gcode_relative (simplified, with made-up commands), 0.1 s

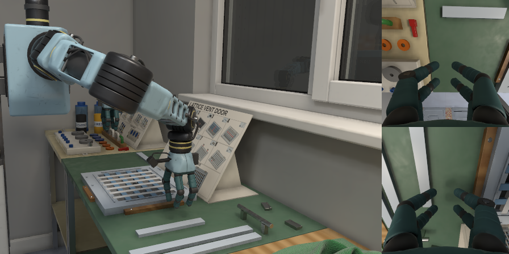R 358 -304 56, 0 1 -100, 0 100 1, 30, tips 19 -23 131, 19 23 131, -19 24 131, -19 -23 131. L 353 374 137, 0 0 -100, 0 -100 0, 21, tips 19 19 131, 19 -19 131, -19 -19 131, -19 19 131. Base. Camera -47 -1134 421, 46 87 -18, 89 -46 3

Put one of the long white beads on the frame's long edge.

T1 G91 G1 X2.3 Y-25.9 Z-0.1 A-0.2 B0.0 C-0.4 S30.4
T2 G91 G1 X0.0 Y0.0 Z0.0 A0.0 B0.0 C0.0 S21.7
